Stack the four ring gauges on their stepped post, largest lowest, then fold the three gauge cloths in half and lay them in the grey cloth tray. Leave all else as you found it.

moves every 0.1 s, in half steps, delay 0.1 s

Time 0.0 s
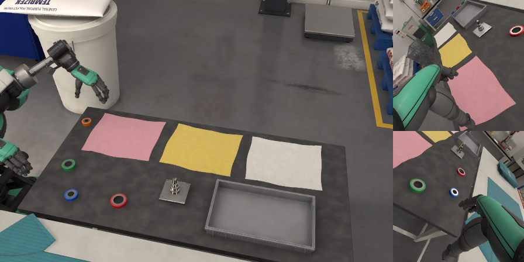C542 R338763496500600500597500475096t515488623i521606624m504606625r487607622l472604602e248734450 L397743569499600500403499525096t515512623i521394624m504394625r487393622l472396602e349737646

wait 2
L500502500
R500502500e498490501 Le497494503
Re496482499 Le495488506
Re494476500 Le492482509
Re496474499 Le492482509
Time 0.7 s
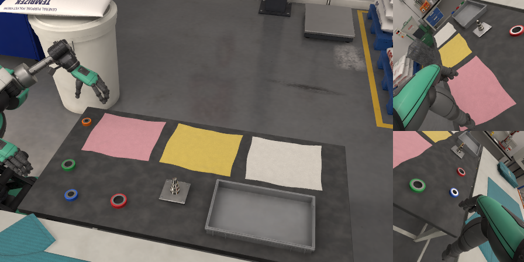C542 R339763496500600500597499475096t515488623i521606624m504606625r487607622l472604602e248732450 L397743569499600500403499525096t515512623i521394624m504394625r487393622l472396602e348736646

Re494472500 L502504499e492480509
R500502500e494466500 Le490476509
Re494462502 Le489476512
R499500502e492454502 Le487470512
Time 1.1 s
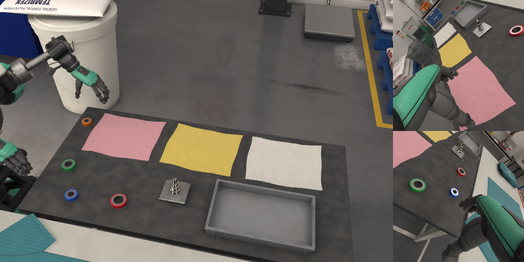C542 R338764496500600499597500475096t515488623i521606624m504606625r487607622l472604602e246726450 L397744569499600500403499525096t515512623i521394624m504394625r487393622l472396602e347731648

Re495452504 Le486470510
Re495450504 Le486468510
R498502501e495450504 Le488470510
Re497448503 Le488468508
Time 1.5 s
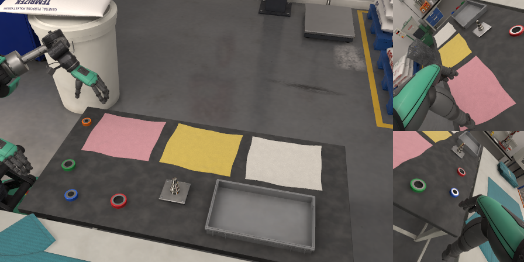C542 R338764496500600499597500475096t515488623i521606624m504606625r487607622l472604602e245716451 L397744569500600500403499525096t515512623i521394624m504394625r487393622l472396602e344725650

R498500501e499446504 Le488466508
Re502444506 Le487466506
R498500501e502446506 Le487468506
Re504448505 Le489468505
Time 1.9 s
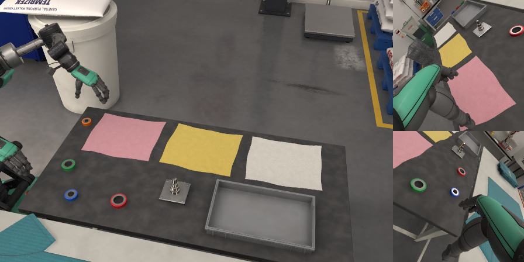C542 R338764496500600499597500475096t515488623i521606624m504606625r487607622l472604602e245705452 L397744569499600500403499525096t515512623i521394624m504394625r487393622l472396602e341718651

R498500501e506450507 L500500500e488470503
Re508452506 Le488470503
Re510454505 Le490470503
R500498500502500499500e510454505 L500498500e490470501
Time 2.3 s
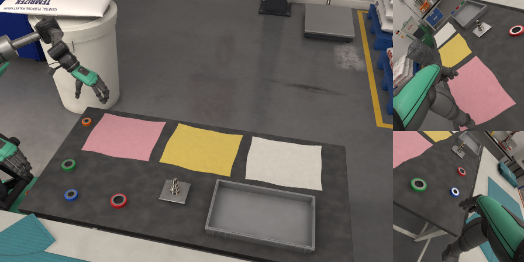C542 R338764496500600499597500475096t515488623i521606624m504606625r487607622l472604602e247694454 L397744569499600501403499525096t515512623i521394624m504394625r487393622l472396602e339711652

R498498501e512454505 Le490470501
Re514452506 Le490466501
R498498501e516456506 Le490466501
Re518460505 L498500501e492470500
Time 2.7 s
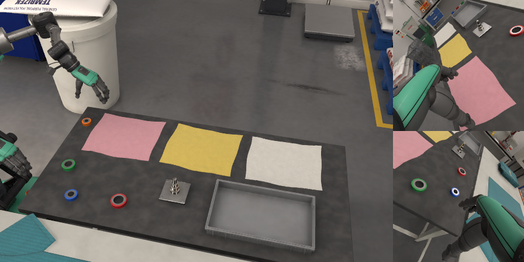C542 R338764496500600500597500475096t515488623i521606624m504606625r487607622l472604602e249684455 L397744569499600501403499525096t515512623i521394624m504394625r487393622l472396602e337705652

R500498500e516466504 L500498500e492472500
Re513472502 Le494476500
Re509480504 Le496482499
R500496500e507484502 L500496500e496486499
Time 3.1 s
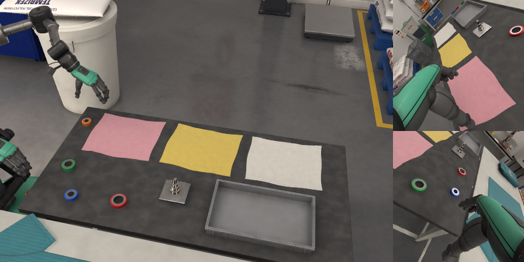C542 R338764496500600500597500475096t515488623i521606624m504606625r487607622l472604602e253677456 L396744569499600501403499525096t515512623i521394624m504394625r487393622l472396602e335699652

Re504490501 Le496490501
hold
Re502496499 Le498496501
hold
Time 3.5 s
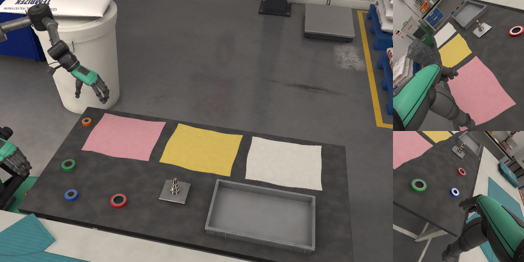C542 R338763496500600500597500475096t515488623i521606624m504606625r487607622l472604602e254674456 L397743569500600500403499525096t515512623i521394624m504394625r487393622l472396602e334697652

hold
hold
hold
hold
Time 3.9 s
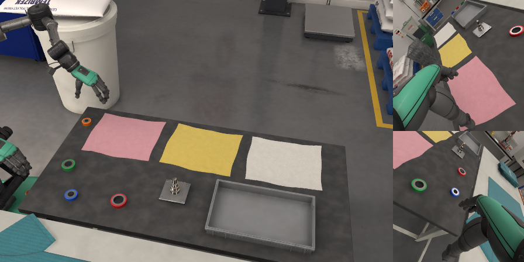C542 R338764496500600500597500475096t515488623i521606624m504606625r487607622l472604602e255674456 L396744569500600500403499525096t515512623i521394624m504394625r487393622l472396602e334696652

B501504500
B502512500
B505522500
B507532500
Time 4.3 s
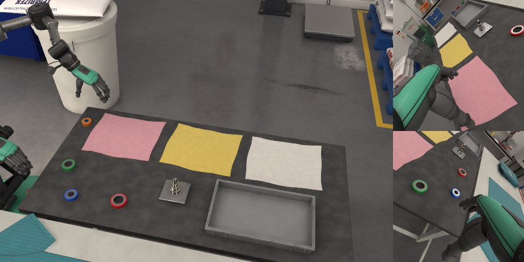C542 R339764498501600500597499475096t515488623i521606624m504606625r487607622l472604602e255674458 L397743571500600501403500525096t515512623i521394624m504394625r487393622l472396602e335696654

B509542500
R502498506 B510550501
B512557501
B513562500
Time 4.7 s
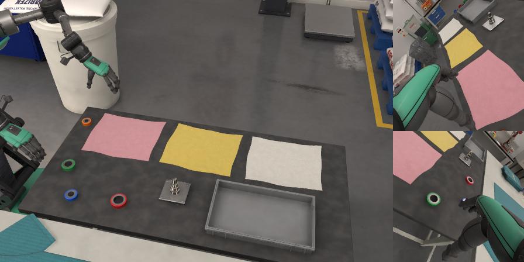C542 R348763516501600500597500475096t515488623i521606624m504606625r487607622l472604602e263674473 L406743589500600501403500525096t515512623i521394624m504394625r487393622l472396602e343696669

B514566500
B514568501
B514569501
B514569500
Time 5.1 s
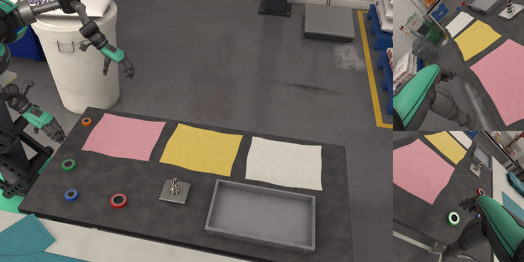C542 R361763541500600500597500475096t515488623i521606624m504606625r487607622l472604602e275674498 L419744614500600500403499525096t515512623i521394624m504394625r487393622l472396602e355696694

B514566500
B513562500
B511556501
R499500496 B510549500
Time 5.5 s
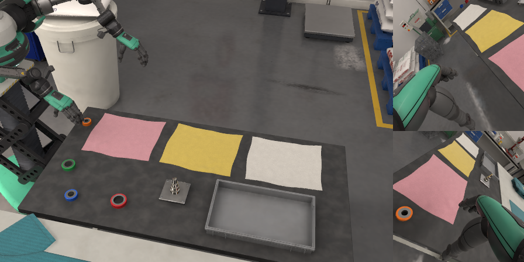C542 R373763566500600500597500475096t515488623i521606624m504606625r487607622l472604602e288674523 L431744639499600500403499525096t515512623i521394624m504394625r487393622l472396602e367696719

B509540500
B507531500
B504521501
B502511500
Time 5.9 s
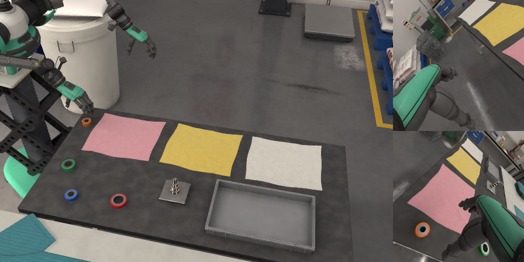C542 R380763580500600499597500475096t515488623i521606624m504606625r487607622l472604602e296674539 L438744653499600500403499525096t515512623i521394624m504394625r487393622l472396602e375696735

B501505498
B501505493
B502509486
B503515478
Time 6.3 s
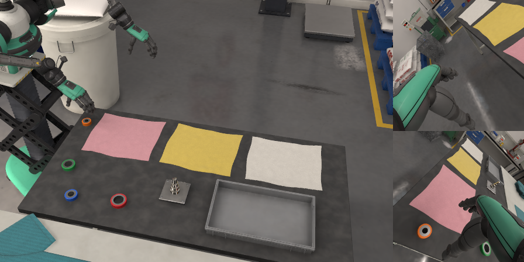C542 R380763581501600500597499474096t515488623i521606624m504606625r487607622l472604602e297674543 L439743653500600501403500526096t515512623i521394624m504394625r487393622l472396602e377696738

B505520471
B506525464
B507529458
B509534451
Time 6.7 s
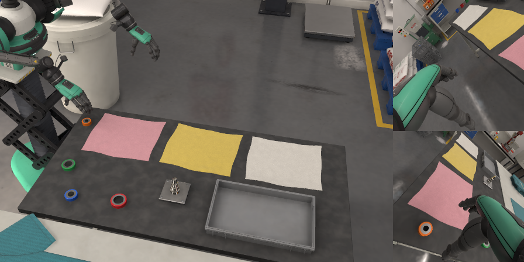C542 R377763582500600500594499466096t515488623i521606624m504606625r487607622l472604602e291674549 L442743648500600500406500534096t515512623i521394624m504394625r487393622l472396602e387696737

B510538445
B511542440
B512546435
B514549430
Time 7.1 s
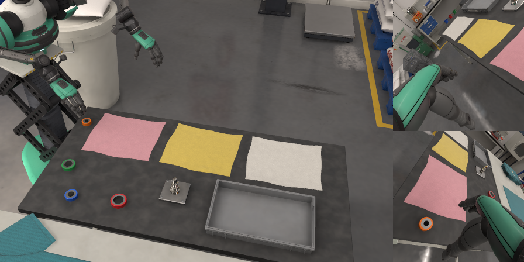C542 R372763582500600500588499453096t515488623i521606624m504606625r487607622l472604602e281674563 L446743639500600501412500547096t515512623i521394624m504394625r487393622l472396602e405696735

B514552425
B515554422
B516556419
B517558417
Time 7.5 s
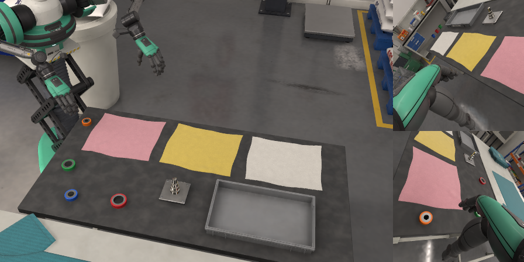C542 R364763585500600500574499433096t515488623i521606624m504606625r487607622l472604602e273674585 L450743622500600501426500567096t515512623i521394624m504394625r487393622l472396602e430696726

B517560414
B518560413
B518561412
B518561412
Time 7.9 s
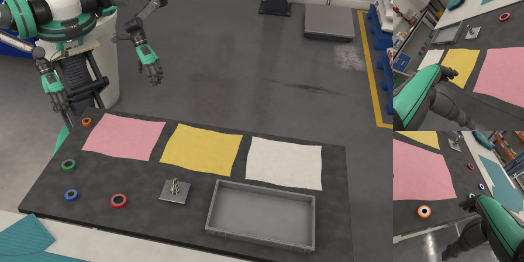C542 R357763589500600499555499417096t515488623i521606624m504606625r487607622l472604602e268674612 L449743604500600500445500583096t515512623i521394624m504394625r487393622l472396602e456696710

B518561412
B518560413
B517559414
B516557417
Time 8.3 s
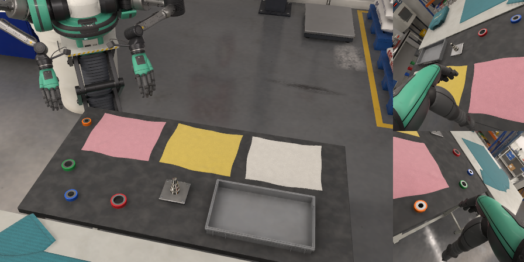C542 R351763595500600499532499405096t515488623i521606624m504606625r487607622l472604602e271674639 L444743586500600501468500595096t515512623i521394624m504394625r487393622l472396602e477696687

B516556420
B515554423
B514551426
B513548431
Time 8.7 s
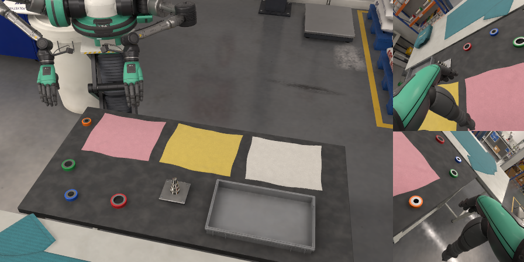C542 R347763601500600499510499400096t515488623i521606624m504606625r487607622l472604602e279674664 L435743572500600501490499600096t515512623i521394624m504394625r487393622l472396602e491696662

B512545436
B511541441
B510537447
B509533453
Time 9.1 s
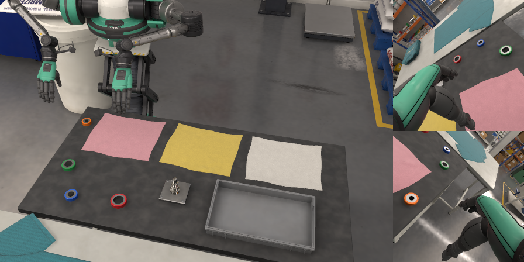C542 R345763606500600499494499400096t515488623i521606624m504606625r487607622l472604602e290674681 L427743563500600500507499600096t515512623i521394624m504394625r487393622l472396602e497696639

B507528460
B505524466
B504519473
B503514480
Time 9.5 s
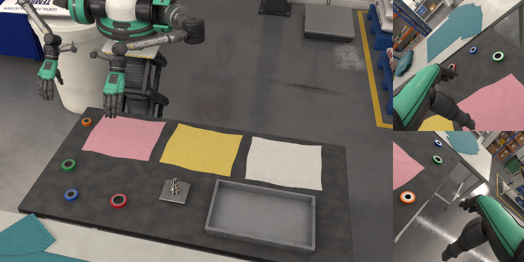C542 R344763611500600500480500402096t515488623i521606624m504606625r487607622l472604602e299674691 L420744556500600501520499598096t515512623i521394624m504394625r487393622l472396602e499696625

B502509487
hold
B502505499
B503513500
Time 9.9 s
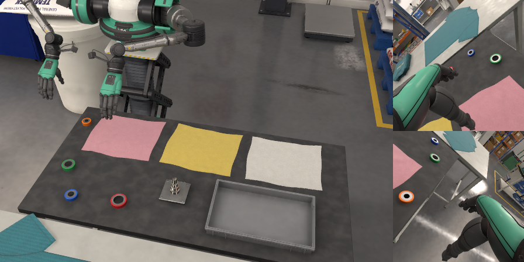C542 R344763612500600500477500403096t515488623i521606624m504606625r487607622l472604602e302674695 L418743555500600500523499597096t515512623i521394624m504394625r487393622l472396602e500696619

B504523500
B506533500
B508542500
B510551500
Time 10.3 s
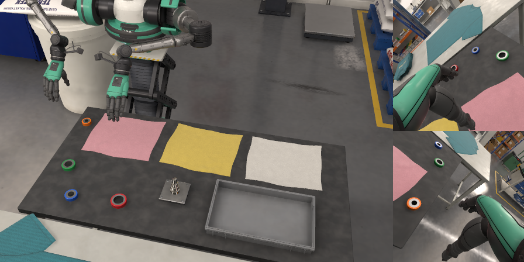C542 R354763608500600499477499403096t515488623i521606624m504606625r487607622l472604602e310674691 L427743551501600500523500597096t515512623i521394624m504394625r487393622l472396602e508696616

B511557500
B512562499
B513566499
B514569500
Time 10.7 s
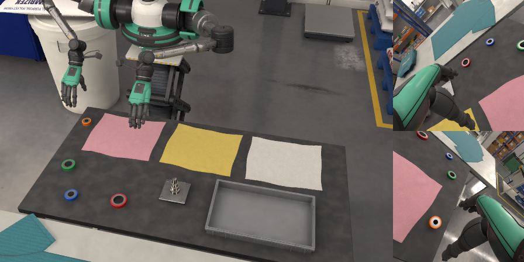C542 R376763597500600500477500403096t515488623i521606624m504606625r487607622l472604602e332674682 L450743540501600500523500597096t515512623i521394624m504394625r487393622l472396602e529696606

B514570500
B513569499
B513567499
B512563500
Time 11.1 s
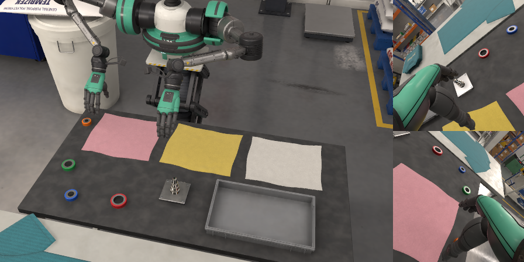C542 R403763585500600500477500403096t515488623i521606624m504606625r487607622l472604602e358674670 L477744528500600500523499597096t515512623i521394624m504394625r487393622l472396602e556696594

B511557500
B509550499
B508542499
B506533500
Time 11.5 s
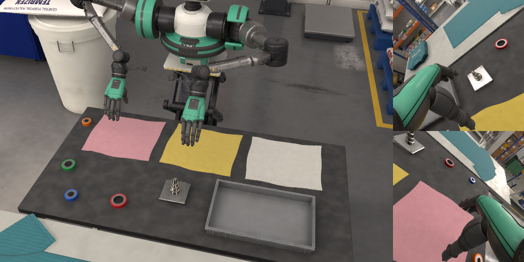C542 R423763576500600500477500403096t515488623i521606624m504606625r487607622l472604602e381674660 L496744519500600501523499597096t515512623i521394624m504394625r487393622l472396602e578696583

B505523500
B503513500
hold
hold
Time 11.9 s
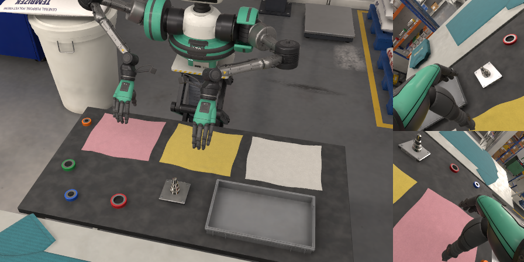C542 R432763572499600500477500403096t515488623i521606624m504606625r487607622l472604602e391674655 L506744515500600501523499597096t515512623i521394624m504394625r487393622l472396602e588696579

hold
hold
hold
hold
